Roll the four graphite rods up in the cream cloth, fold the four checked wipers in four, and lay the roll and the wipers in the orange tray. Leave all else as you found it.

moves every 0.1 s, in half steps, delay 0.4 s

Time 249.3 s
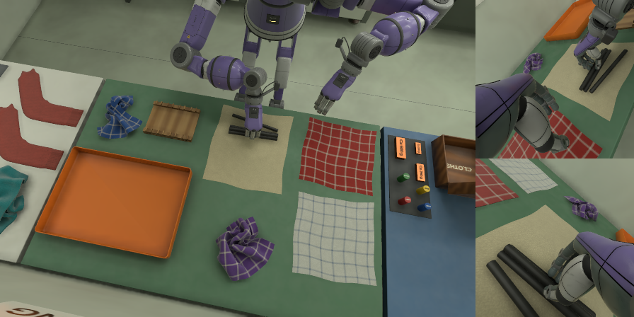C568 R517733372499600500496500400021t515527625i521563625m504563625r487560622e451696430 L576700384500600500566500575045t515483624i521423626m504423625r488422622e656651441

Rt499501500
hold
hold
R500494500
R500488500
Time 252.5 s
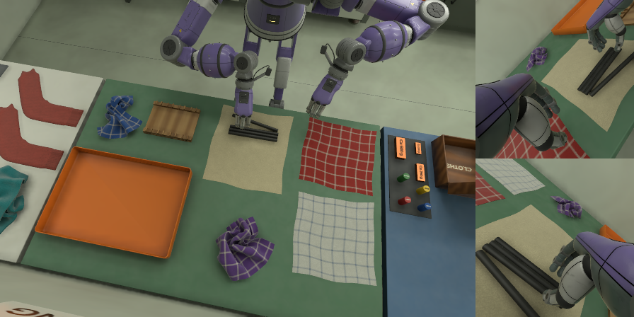C568 R505723382500600498491498400031t515523624i521570625m504570625r487571622e439693437 L569711384499600498554502584033t515477624i521430625m504429626r488429622e653657433

R466520549502508501500e466494545 L442550513498470499500
R474530545500508500500e475500543 L438542515500466500500
R480536535500506500500 L444536517500466500500e426568446
R488534521 L465532512500476500500
R497530508 L484528506498486499500
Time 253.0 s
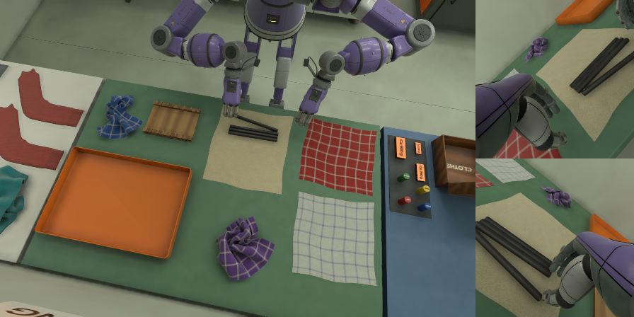C568 R495725394499600497485497401031t515523624i521570625m504570625r487571622e429692450 L559725384499600496541504591033t515477624i521430625m504429626r488429622e643671421

R500526503 L495524504500492500500
R502522501 L499518502500496500500
R498516499 L500512500
R500512500 L500508500
L500504500
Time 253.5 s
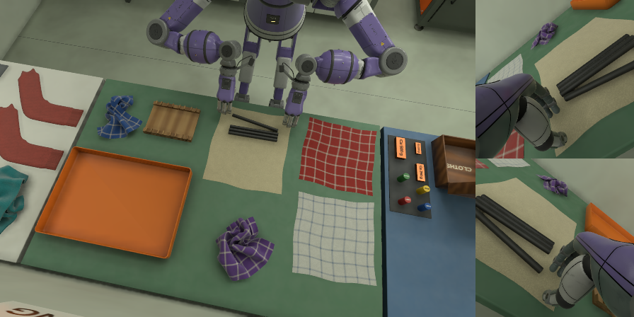C568 R491733400499600497481497402031t515523624i521570625m504570625r487571622e427694457 L550734387499600496520504598033t515477624i521430625m504429626r488429622e631683413

R500502500 L500502500
hold
hold
hold
R500502497 L498502499
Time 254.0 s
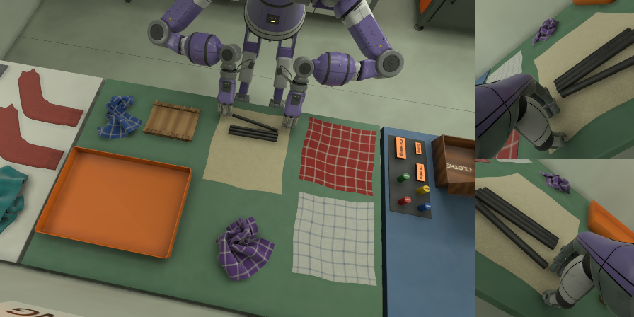C568 R491736400499600497481497402031t515523624i521570625m504570625r487571622e427694458 L550736387499600496519504598033t515477624i521430625m504429626r488429622e631684414

R499504494 L500506497
R499506494 L500508497
R500508497 L501508498
Lt501499500
L501506498
hold
Rt501501500 Lt501499501
